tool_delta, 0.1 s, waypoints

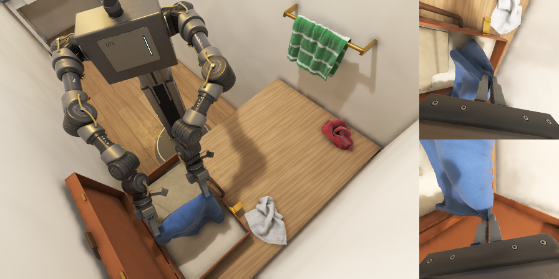R -333 890 112, 22 67 -71, 57 -68 -46, 5. L -141 889 253, 20 79 -59, 57 -58 -59, 7. Base. Camera 1927, -12 87 48, 99 14 0

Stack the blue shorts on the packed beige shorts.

R515462522504499499499 L508460531502499500499 B500500500
